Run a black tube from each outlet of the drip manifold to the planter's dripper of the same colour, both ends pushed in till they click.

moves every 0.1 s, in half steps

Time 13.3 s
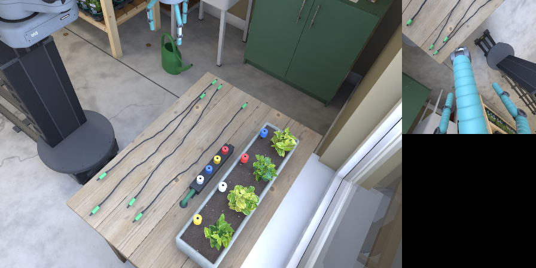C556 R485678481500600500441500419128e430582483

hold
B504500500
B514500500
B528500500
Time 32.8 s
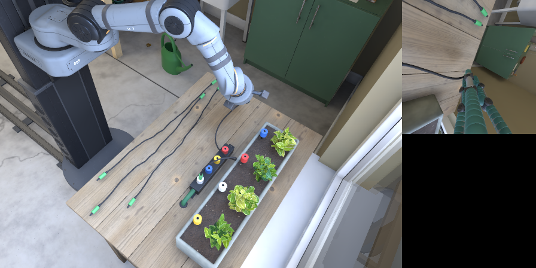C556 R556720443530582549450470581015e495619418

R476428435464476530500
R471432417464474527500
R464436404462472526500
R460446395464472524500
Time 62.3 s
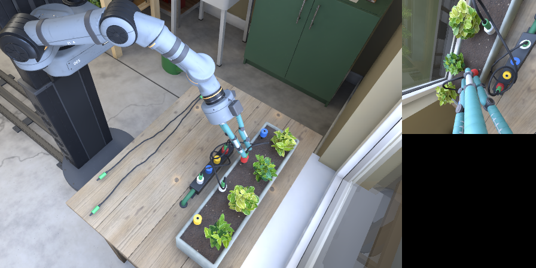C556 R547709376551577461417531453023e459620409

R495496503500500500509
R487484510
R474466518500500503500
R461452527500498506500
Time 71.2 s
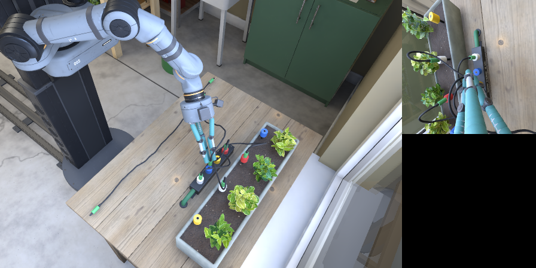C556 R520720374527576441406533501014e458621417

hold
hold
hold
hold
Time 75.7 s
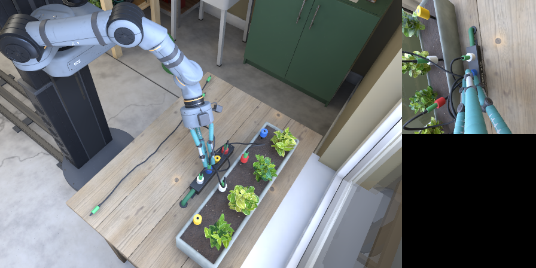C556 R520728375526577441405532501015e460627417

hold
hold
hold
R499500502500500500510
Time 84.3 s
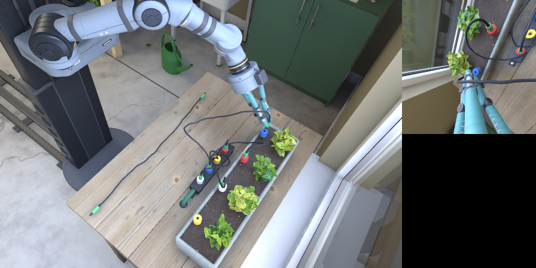C556 R566703402551577462417532454015e476618425

hold
hold
hold
hold
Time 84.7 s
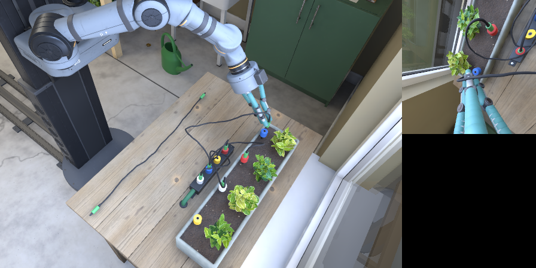C556 R566703402551577462417532454015e476618425

hold
hold
hold
R500502500
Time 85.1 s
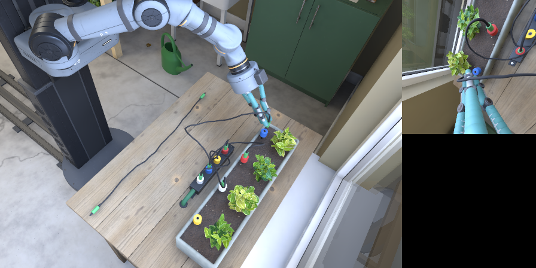C556 R566703402551577462417532454015e476618425

R498508499
R496514499
R497516500
R498516499
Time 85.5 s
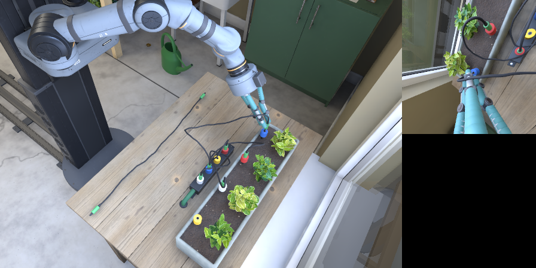C556 R566706402551577462417532453015e476620425

R500516500
R500516500
R498518499499500502500
R497528497500500506500
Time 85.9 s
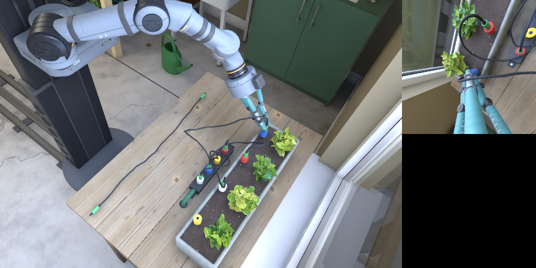C556 R566709402551577462418532453015e476622425

R494538495503502508500
R491544495503502508500
R490554494504502511500
R488558492505502512500
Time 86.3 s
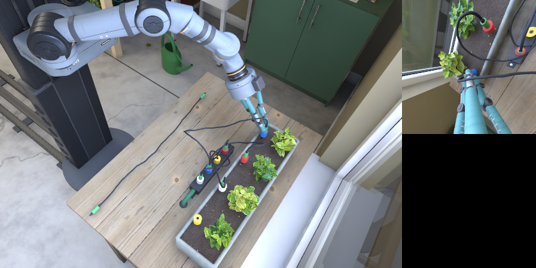C556 R566710402551577462417531453015e478624425

R488554492
R488552492
R490542494504502511500
R493530496503502508500
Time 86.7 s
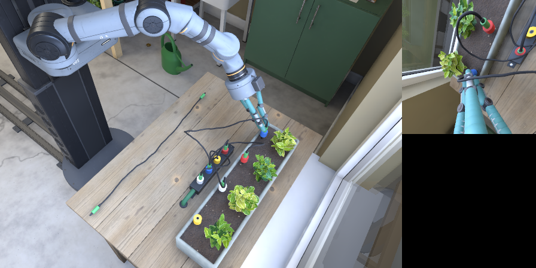C556 R566710402551577462418532453015e477624424

R497514497502500504500
R500500500500500500500
R500496500
hold
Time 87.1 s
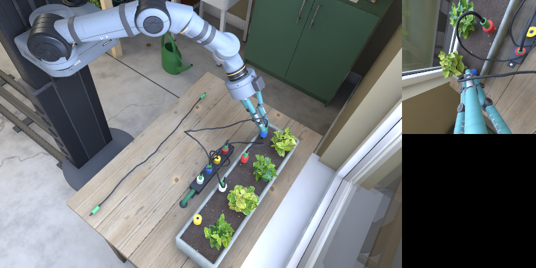C556 R566710402551577462418532453015e477623425

hold
R500496500498500499510
R500496500498500499508
hold
hold
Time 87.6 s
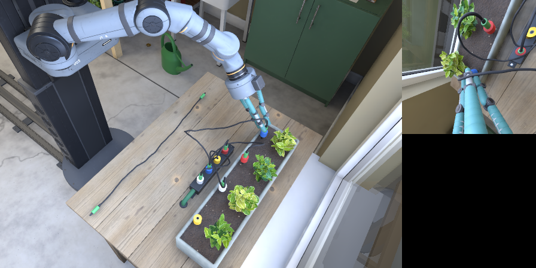C556 R566710402552577462418532453023e476623425

R495496503500500500509
R488484508
R476464516502502501500
R464448527504502501500
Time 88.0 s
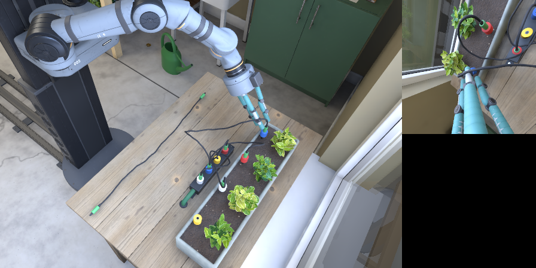C556 R564707403552577462418532453030e474619425

R457444532513508503500
R454454529525520505500
R456468530536528507500
R453480531546532508500
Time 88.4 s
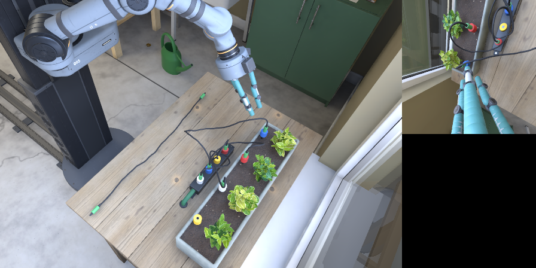C556 R555696409547582467413536466032e468607426

R445490534550534509500
R436498538550534509500
R430506542550534509500
R424516549550534509500
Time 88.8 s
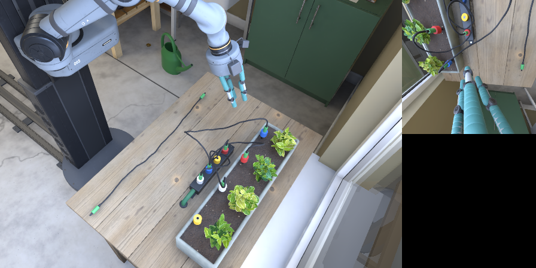C556 R541694418535593491407536506032e461599421

R420524550550534509500e454494474
R422530552550536509500
R422538554550536509500
R426546556552534507500
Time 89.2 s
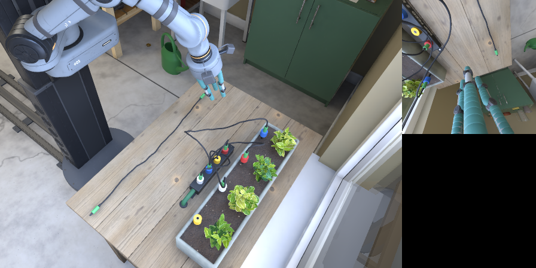C556 R526699428531594513410524537032e451598416

R431554554552534507500
R437556552552534507500
R449562551552534507500
R460570550552534507500
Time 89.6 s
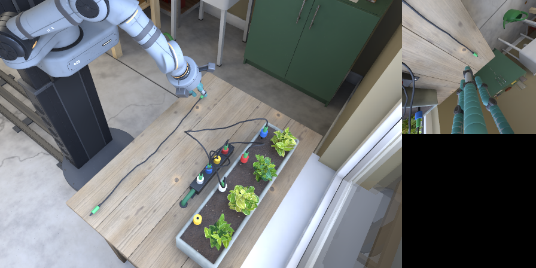C556 R510713441534585542425497566032e443608413

R473574548550534509500e482596490
R486576544549534507500e488608492
R494568535543530505500
R500552524531522503500
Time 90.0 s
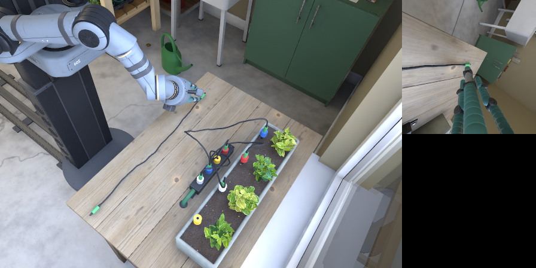C556 R506728450541569559443469576032e441628411

R502532513520514501500
R502514504
hold
hold
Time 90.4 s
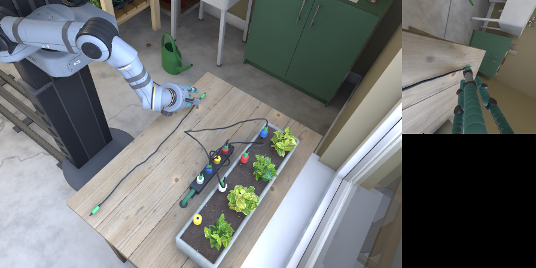C556 R506732452544564563448462576032e441635411

hold
hold
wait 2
R509508511500498500497
R519518521500496500494
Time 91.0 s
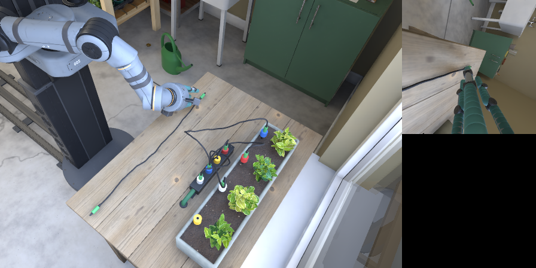C556 R507733452544564563448462576031e442635411

R528526529500494500500
R532528533500492500500
R528526529
R519522521500498500500
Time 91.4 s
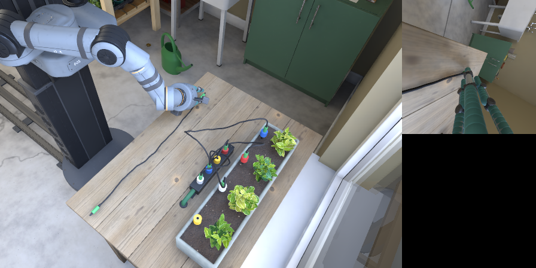C556 R513739459540564565444461573026e448642413

R511516512
R505514507498500499496
R503510503
R500508503500500500500
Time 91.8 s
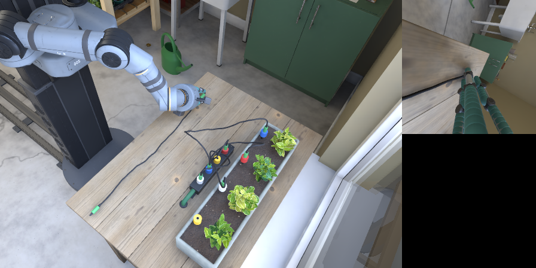C556 R514741461540564565443462573023e450645414

R503506503
hold
R503506503500500500490
R503506503500500500490
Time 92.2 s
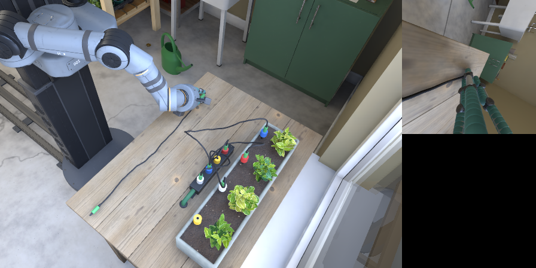C556 R514741461540564565444461573019e450645414

R502504504500500500482
hold
hold
hold
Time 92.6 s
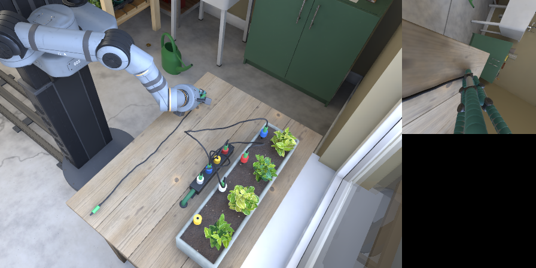C556 R515742461541564565444461573016e450645414

hold
hold
hold
R499502502
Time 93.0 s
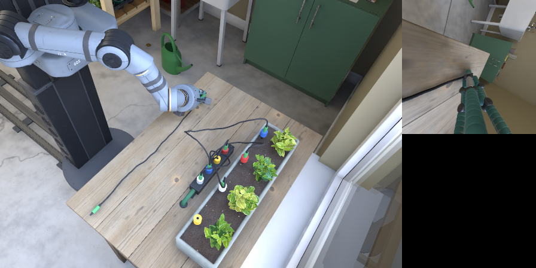C556 R515742461541564565444461573015e450645414

hold
hold
R499490502
R497474500497498500500
R500446494490494499500
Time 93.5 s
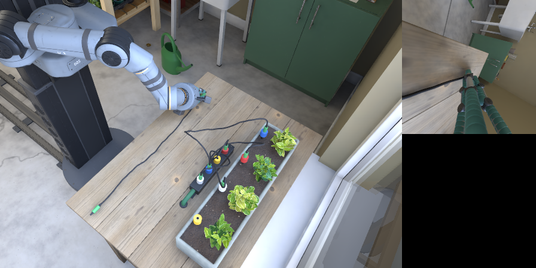C556 R514739461540565565443462573014e450643415

R500420487479488500500
R500402476466480500500e502374510
R499394465456472499500e498362512
R500398450450470500500
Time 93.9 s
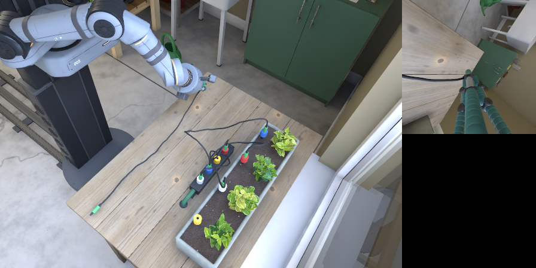C556 R514720456534578553433480571014e449618417

R504408440450470500500
R506424431450470500500
R507436424449470501500
R508450417448472500500
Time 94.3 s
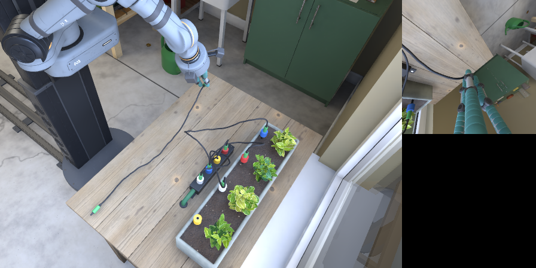C556 R515702442525592529418504557014e450596418

R508462410449472498500
R510474406449472498500
R511484404447472497500e502492510
R512496403446470499500e505506510
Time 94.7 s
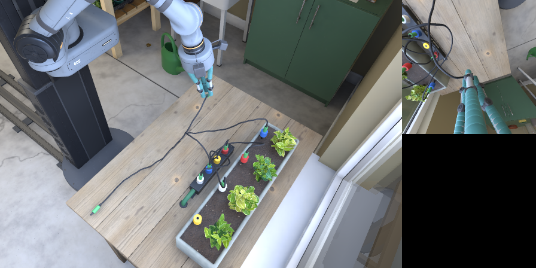C556 R517696423524597499409523534014e450590420

R514506404447470497500
R517518406447472497500
R517530409447472497500
R520542415447470497500
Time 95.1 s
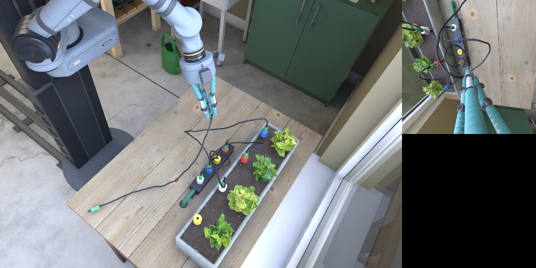C556 R520700403529591469405531502014e452595421

R521554420450472497500
R522568432461478496500
R522578443474484496500
R518568457486492498500
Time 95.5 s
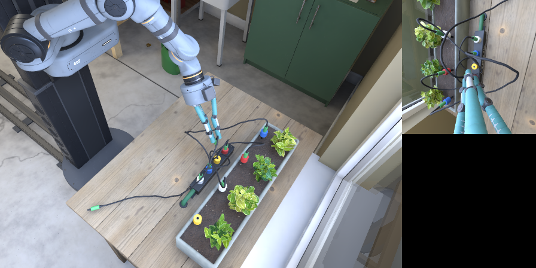C556 R525714388537579451407530478014e456612421

R512550474
R506526487
hold
hold
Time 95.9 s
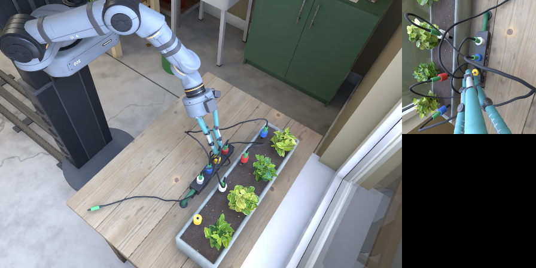C556 R526721384538577449408530476014e458619419

hold
hold
hold
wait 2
R501508498504500501500
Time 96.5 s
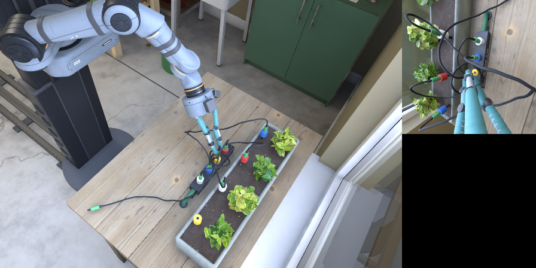C556 R526721384538577449408530476014e458619419

R501516498510500501500
R501518498
R500516500504498501500
R499516502
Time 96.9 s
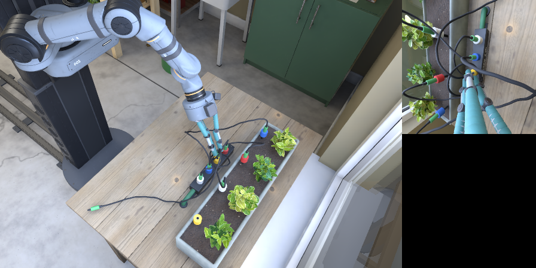C556 R527724384538580453407530478014e459620417

R500518500502500501500
R497524497503500503500
R494532498505500504500
R493540496505500507500
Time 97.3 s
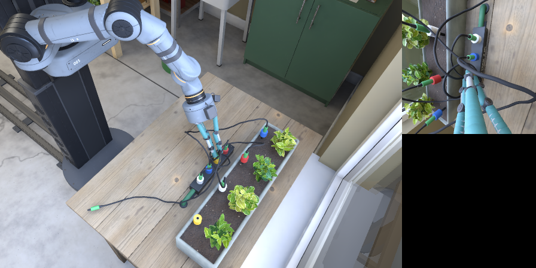C556 R527726384538580454407530477015e460622417

R491548495505500510500
R491546495
hold
R491538495
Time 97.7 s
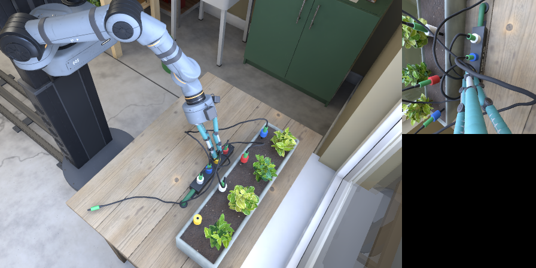C556 R527728384538580454407530477015e460624417

R493528496505502507500
R497512497503502503500
R500498500500500500500
R500494500500500500500
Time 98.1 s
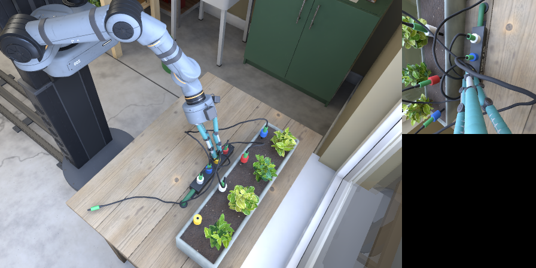C556 R527728384537580454407530477015e459623417

hold
hold
R499498502
hold
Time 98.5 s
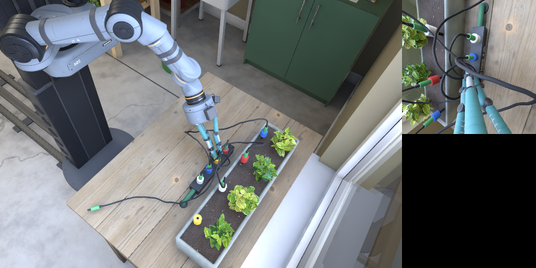C556 R527728384537580454407530477015e460623417

hold
hold
R500500500
hold
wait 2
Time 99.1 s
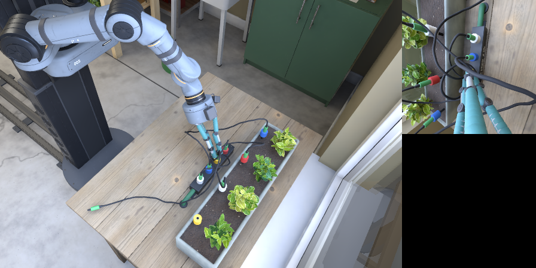C556 R527728384537580454407530478015e460623417

R500500500500500500510
R500500500500500500508
hold
hold
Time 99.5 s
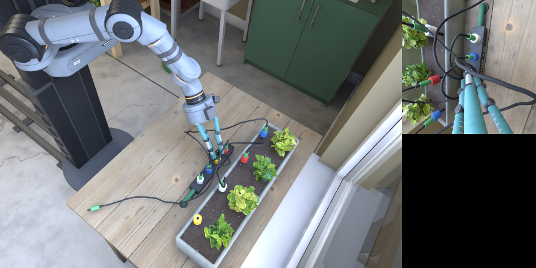C556 R527728384537580454407530478025e460623417

R497496503500500500507
R492482509
R484464518
R474450528497498503500
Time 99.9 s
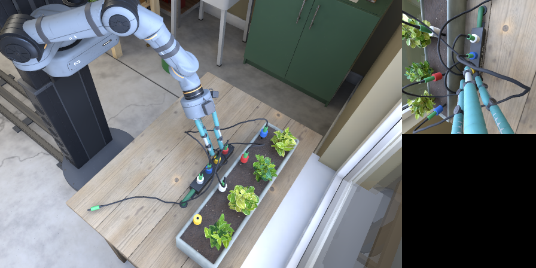C556 R524722387538580454407530477033e457619419

R464446533496492507500
R456462523494478519500
R448482506491468529500
R435498487489462538500
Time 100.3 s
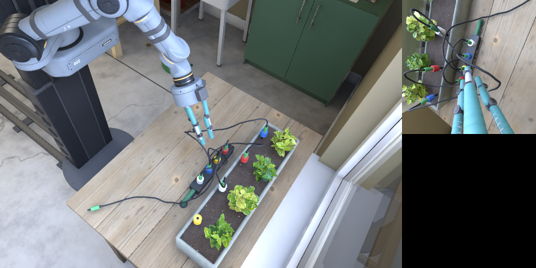C556 R514715391534583455410514459033e452608421

R421504472489460543500
R407506461488462548500
R398508453488466551500
R397510449489468553500
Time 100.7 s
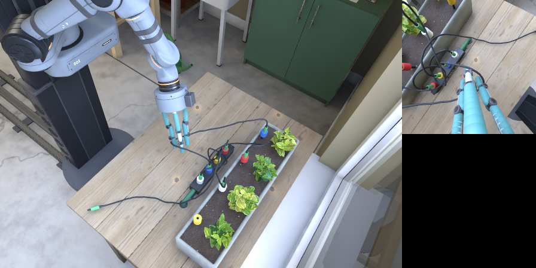C556 R494716382516588455426481436033e451600416

R396510446490470555500
R393512443492474556500
R387512441493478557500
R378514440496482560500
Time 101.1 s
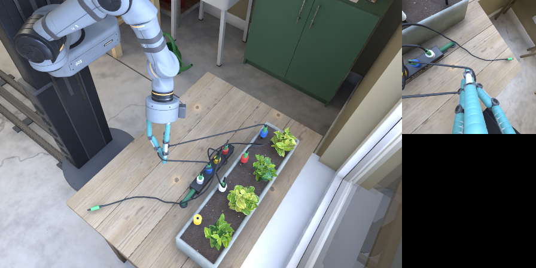C556 R481718372495588452458455421027e457598410

R362516434496486563500
R490496499500502497500 B500500500
R492492506500508484497 B500500500
R488492505
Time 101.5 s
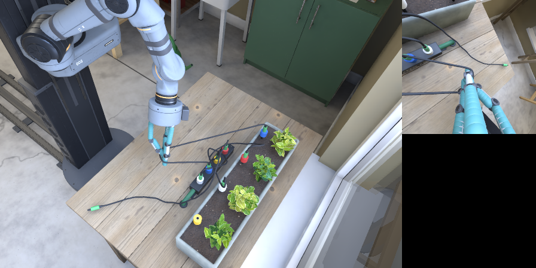C556 R482718371494588453466454418025e461599409

hold
hold
R472504489498506506500
R474500491
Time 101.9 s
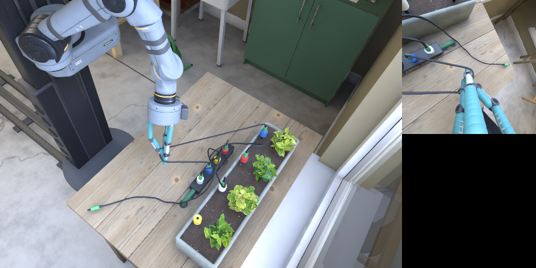C556 R482718371494588453466453418025e460599409

hold
R480502493
R481502492
R482502493
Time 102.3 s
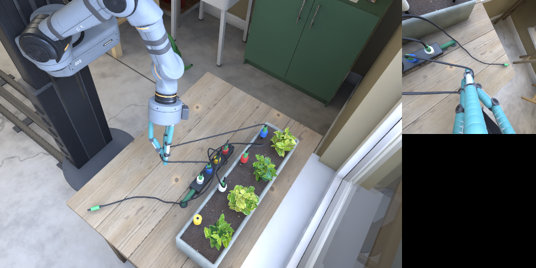C556 R482718371493588452466453418025e461599409

R484502494
hold
R487502494
R488502495
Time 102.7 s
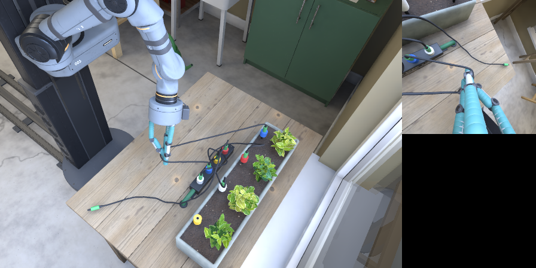C556 R482718371493588452466453419025e461599409

R490502497
R493500499
R503496503
R516494509
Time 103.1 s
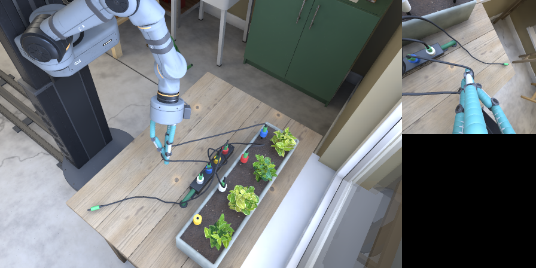C556 R483718372492587452465453419025e462599410

R529490515
R537484518
R536478520
R524464521
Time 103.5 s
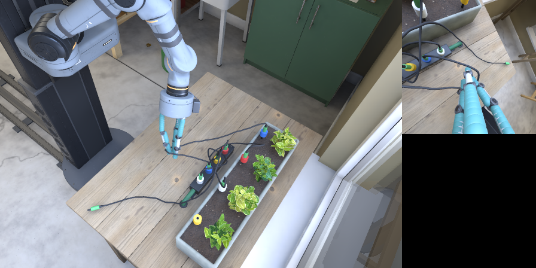C556 R490714376492587452465452419029e465598413

R517450520
R511444520
R510444519
R506444518
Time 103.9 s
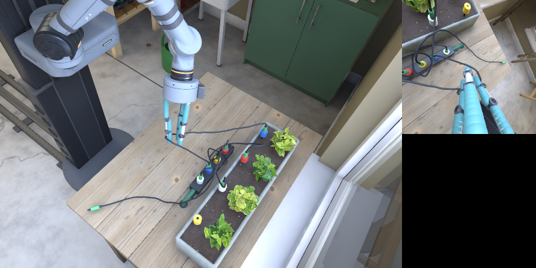C556 R493703380492587452465453419031e462590417

R504446517
R502458513
R502474510
R502490504
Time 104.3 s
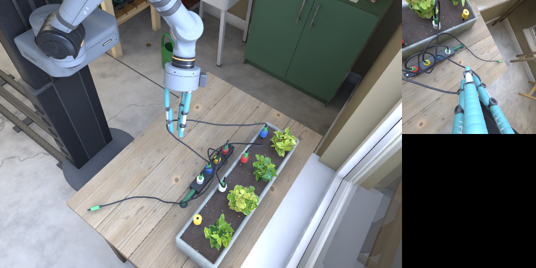C556 R494694383492587452465453419030e458585419

hold
hold
hold
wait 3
R503496503504498495500
